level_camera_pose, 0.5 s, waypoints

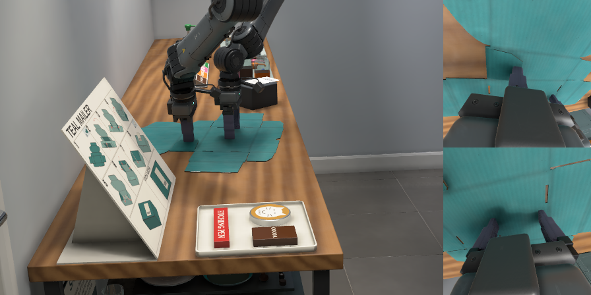R 3 592 1929, 0 100 0, 18 0 98, 88. L -121 583 1847, 4 98 21, 17 -21 96, 0. Base. Camera 607, -2 32 95, 100 5 0
R501648732500600500518500598088 L470646712504598521517479596000 B500500500

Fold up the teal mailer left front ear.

R501650732500600500518500598088 L470629697502599511518488598000
